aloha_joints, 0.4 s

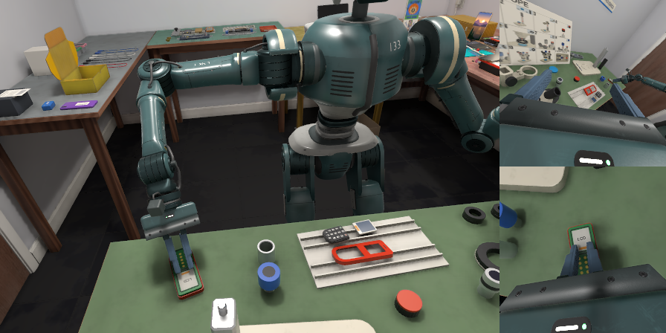R joints 96 96 -115 102 -85 34 -16, 445 -486 32, 59 18 -79, 29 -96 0, 16. L joints 10 32 39 140 -86 84 3, 365 249 292, 67 -72 -19, -67 -69 25, 110. Torso joints 431. Base. Camera 871 -359 567, -82 5 -58, 10 99 -5
[0.169, 0.558, 0.673, 2.446, -1.499, 1.465, 0.048, 1.00, 1.672, 1.668, -2.010, 1.781, -1.477, 0.595, -0.277, 0.15, 0.431, 0.000, 0.000, 0.000]

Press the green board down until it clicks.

[0.170, 0.560, 0.669, 2.445, -1.502, 1.464, 0.049, 1.00, 1.656, 1.655, -2.024, 1.768, -1.468, 0.565, -0.285, 0.15, 0.431, 0.000, 0.000, 0.000]
